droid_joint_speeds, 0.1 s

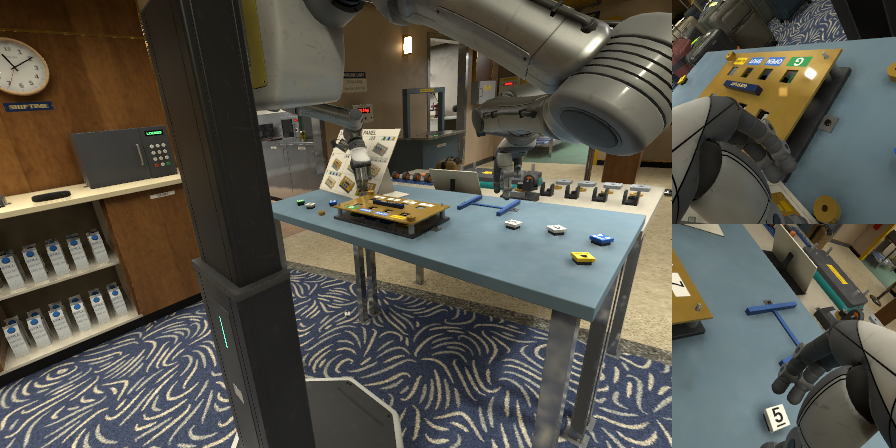R joints 0 58 -31 129 33 -54 22, 470 -302 973, 0 0 -100, 86 51 0, 43, tips 14 21 134, 26 81 135, 7 81 135, -11 44 71. L joints 48 56 -70 95 108 -63 -88, 518 248 917, 1 0 -100, 51 86 0, 39, tips 14 -23 134, 26 -78 135, 7 -78 135, -11 -44 71. Torso joints 918. Base. Camera -352 -622 1196, 61 72 -33, 74 -66 -9

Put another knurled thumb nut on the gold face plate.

[0.01, 0.00, 0.00, 0.00, 0.00, -0.01, 0.00, 0.58, 0.000, 0.000, 0.000, 0.000, 0.000, 0.000, 0.000, 0.000, 0.000, 0.000, 0.000, 0.000, -0.18, -0.15, -0.02, -0.34, 0.00, 0.01, -0.20, 0.63, 0.000, 0.000, 0.000, 0.000, 0.000, 0.000, 0.000, 0.000, 0.000, 0.000, 0.000, 0.000, -0.002, 0.000, 0.000, 0.00]
